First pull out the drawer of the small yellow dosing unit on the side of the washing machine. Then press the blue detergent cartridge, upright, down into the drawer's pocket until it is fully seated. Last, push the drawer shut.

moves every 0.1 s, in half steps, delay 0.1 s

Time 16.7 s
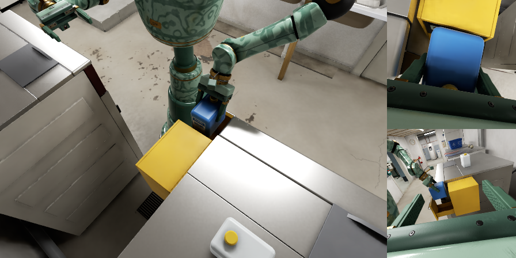C558 R398608413573507432432501426110e386631512 L502666366470587460420500560080e579578387

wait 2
L500492503
hold
L500492503
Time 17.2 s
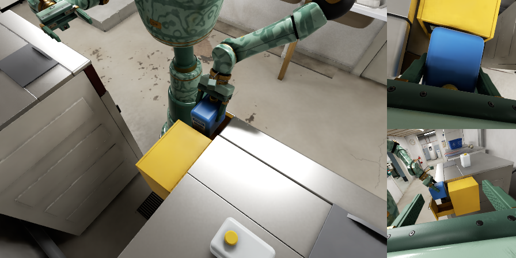C558 R398608413573506432432501426110e386631512 L502666366470587460420500560080e579578387

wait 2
L501514502
L501536502
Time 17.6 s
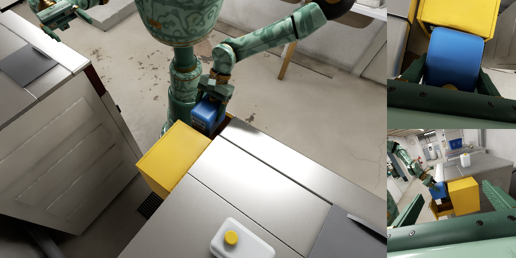C558 R398608413573506432432501426110e386631512 L502666366470587460420500560080e579578387

L501556502
L504566502
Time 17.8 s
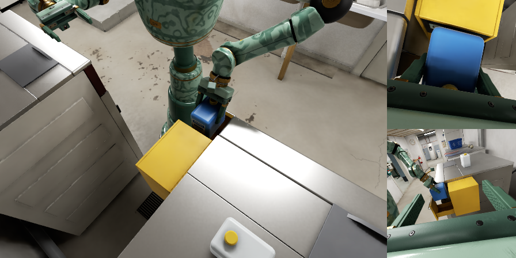C558 R398608413573506432432501426110e386631512 L502672366470586460420500560080e578585388

L504570502
L502570503
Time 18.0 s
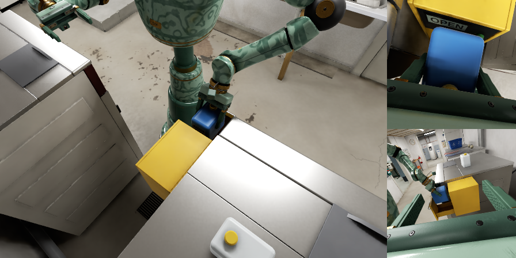C558 R398608413573507432432501426110e386631512 L502680366470586460420500560080e577591389

L500570503
L497566500
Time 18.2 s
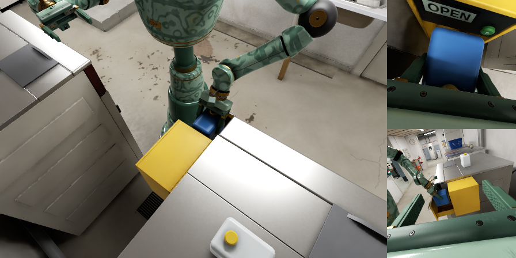C558 R398608413573507432432501426110e386631512 L502689366470586460420500560080e575598391

L497560495
L495554493
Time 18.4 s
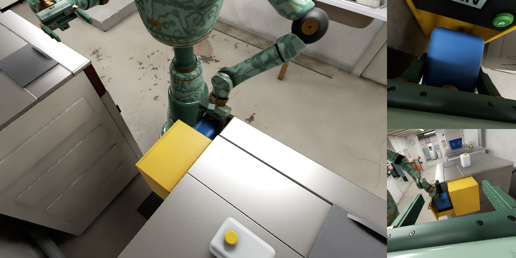C558 R398608413573507432432501426110e386631512 L501695365470586460420500560080e573600392

L498540497
L500524500
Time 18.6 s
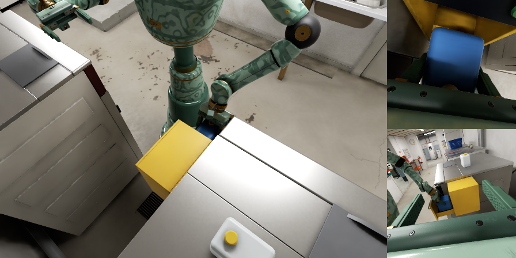C558 R398608413573507432432501426110e386631512 L501702364470586460420500560080e571605393

L501516502
L501512502
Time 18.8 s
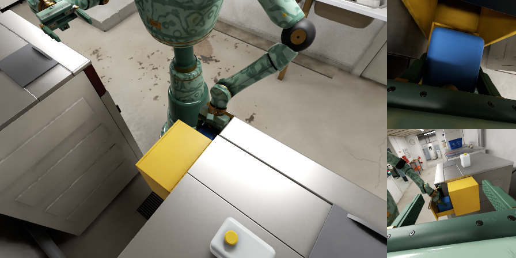C558 R398608413573507432432501426110e386631512 L500707364470587460420500560080e569609394

L500512503
L500512503
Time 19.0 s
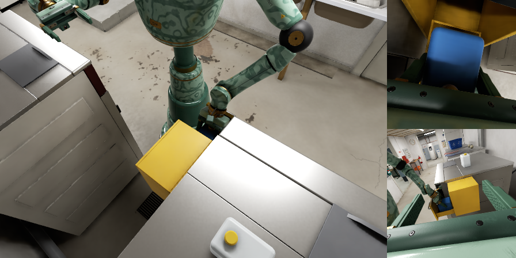C558 R398608413573507432432501426110e386631512 L501708364470587460420500560080e568609394

hold
L502504503
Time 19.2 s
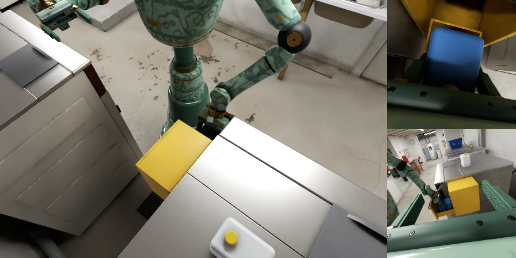C558 R398608413573506432432501426110e386631512 L500709364469586460420499560080e568610394

hold
hold
L501504502499502498518
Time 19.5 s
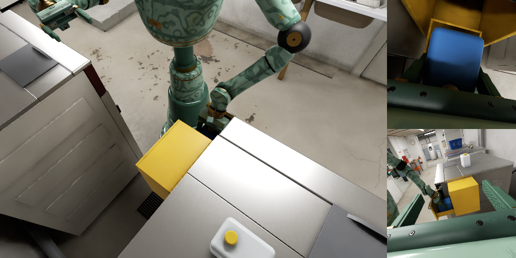C558 R397608414573506432432501426110e386631512 L500709364469587460420499560080e568610394

L501500502
L500496500
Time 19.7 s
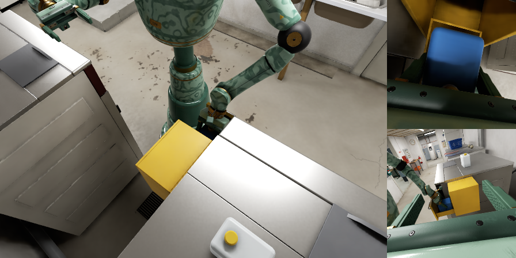C558 R398608414573506432432501426110e386631512 L500710364470587460420500561098e568610394

L501492502
L501474502
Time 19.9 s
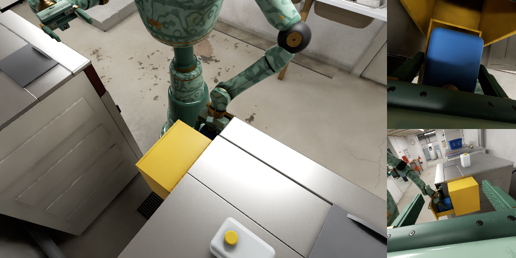C558 R397608413573506432432501426110e386631512 L500709364470587460421500561098e568610394

L501450502
L500420500
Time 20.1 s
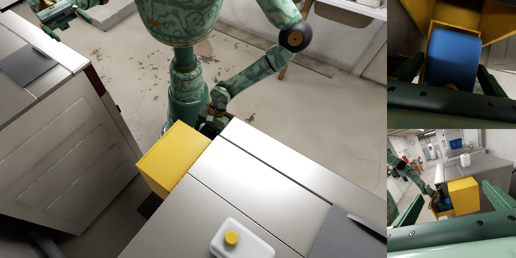C558 R397608413573506432432501426110e386631512 L500705364470587460421500561098e570606393

L501400502500498500489
L509398516
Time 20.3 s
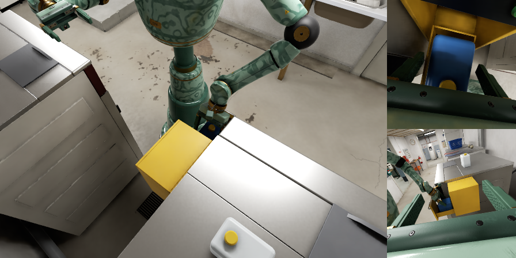C558 R398608413573506432432501426110e386631512 L500698364470587460421500561098e572603392

L521410534500500503468
L539446558496502505500
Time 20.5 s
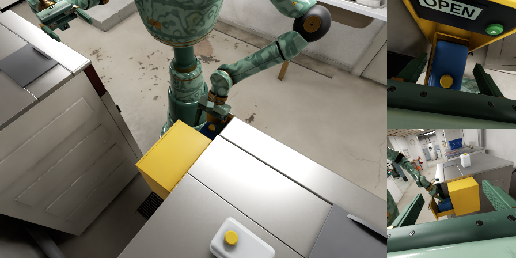C558 R397608413573506432432501426110e386631512 L501687365470587460420501560087e575595390

R501498502 L553484580492502506471
L558502589492500506500
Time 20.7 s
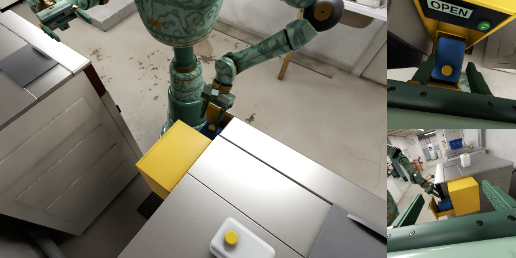C558 R397608413574506433432501426110e386631512 L505680371469585459420500561058e579587390

L559506591492500506477
L558514589495500506500
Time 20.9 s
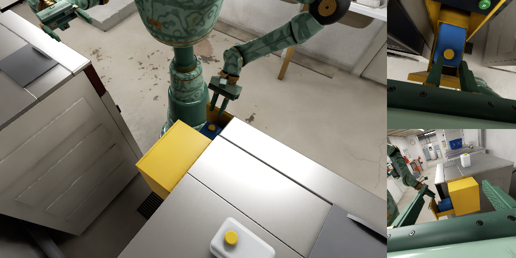C558 R398608414574506432432501426110e386631512 L512680381467583456420500561029e582584392

L551526579495500506495
L528552544
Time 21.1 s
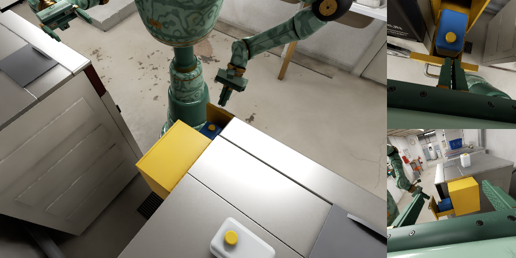C558 R397608414573506432432501426110e386631512 L520682393464581453420500560000e584586396

L505570507498500501500
L478554472
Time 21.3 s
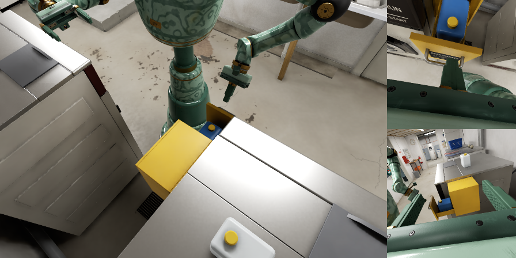C558 R398608414573506432432501426110e386631512 L522687396464580452420500560000e585589398

L462522449
L456506441
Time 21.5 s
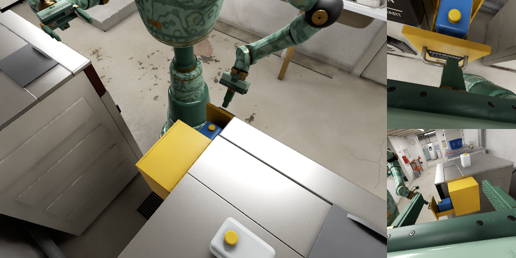C558 R398608414573506432432501426110e386631512 L519694392463580452420500560000e582595399

L452500436
L451498434
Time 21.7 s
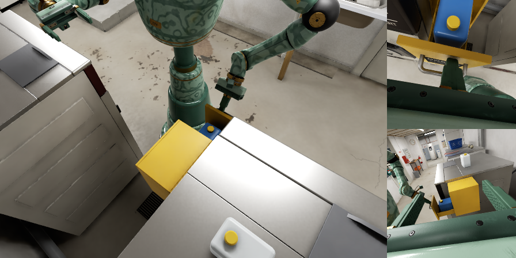C558 R398608414573506432432501426110e386631512 L516694388464580452420500560000e582596399

L451498434
L453496433
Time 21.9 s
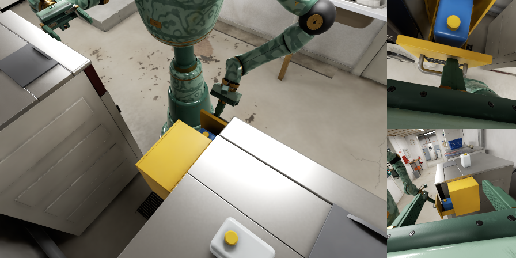C558 R398608414573506432432501426110e386631512 L510695381464580453420500561000e579597397

L453496433
L454496434
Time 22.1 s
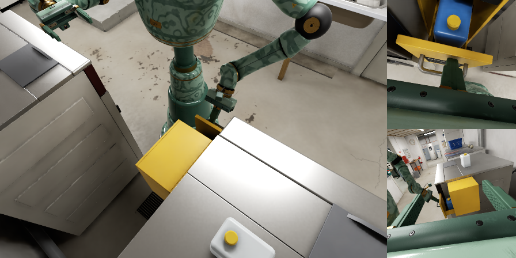C558 R398608414573506432432501426110e386631512 L505695374464580453421500561000e577599395

L458496439
L466496451
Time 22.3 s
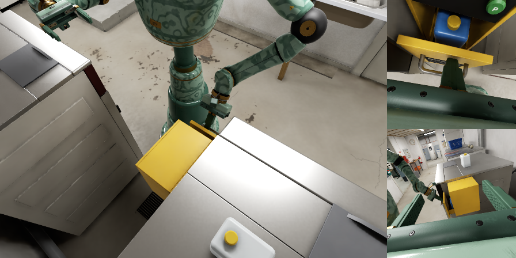C558 R398608414573506432432501426110e386631512 L500695367464580453421500561000e574601393

L475496464
L482498474
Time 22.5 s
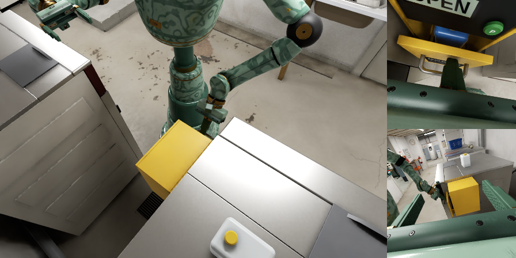C558 R398608414573506432432501426110e386631512 L496694362464580453421500561000e571603391

L485498479
L491498487
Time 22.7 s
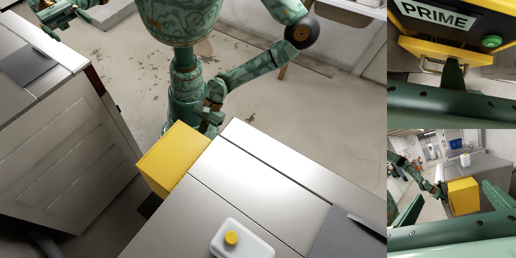C558 R398608414573506432432501426110e386631512 L494694359463580453421500561000e570603390

hold
hold
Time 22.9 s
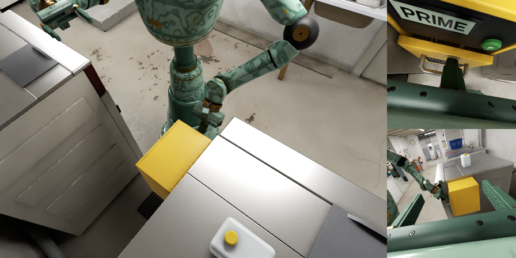C558 R398608414574506433432501426110e386631512 L494694359464581453421500561000e569604390

hold
L500490500497500502516
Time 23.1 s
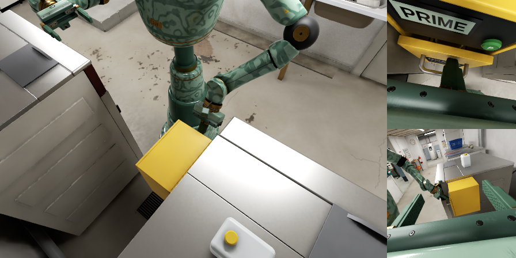C558 R398608414573506432432501426110e386631512 L494694359464581453421500561000e569604390

L511480512497500502540
L525472532498500501540
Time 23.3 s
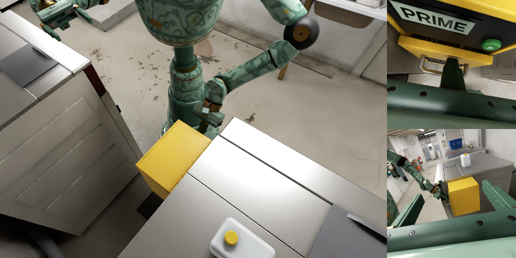C558 R398608414573506432432501426110e386631512 L494693359463580452421500561000e571602390

L534466549500500500540
L539464556500500500540
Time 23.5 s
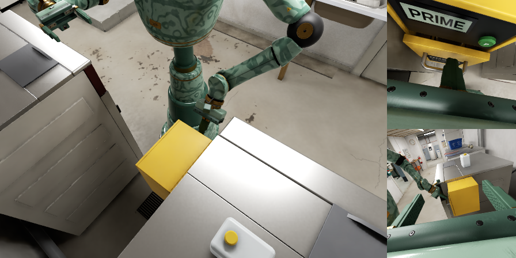C558 R397608413573506432432501426110e386631512 L496691362463580452421500561000e572600390

L538466551500500500540
L529472538500500500540
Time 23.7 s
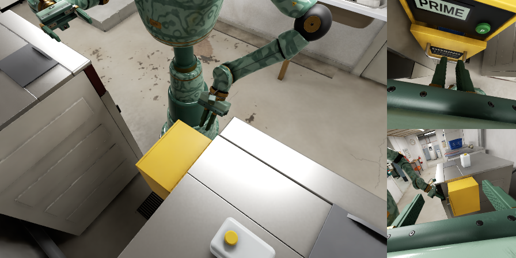C558 R398608414574506433432501426110e386631512 L500687368463580452421500561033e576596391

L518482526500500500540
L510490515500500500519
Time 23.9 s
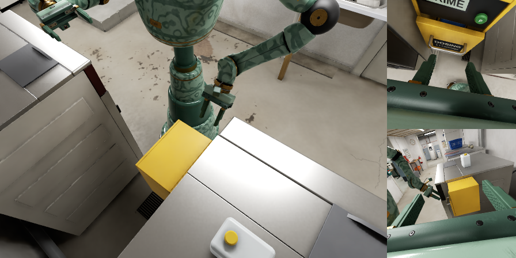C558 R398608414574506433432501426110e386631512 L504683372463580452421500561071e579591392

hold
L501500502
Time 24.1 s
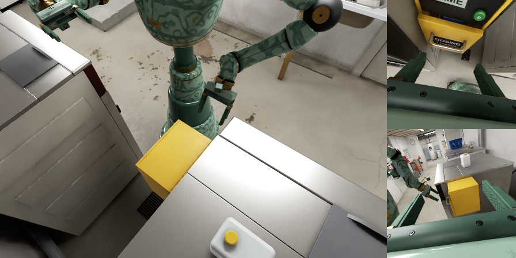C558 R398608413573506432432501426110e386631512 L505682374463580452420500561090e579590392

hold
hold
hold
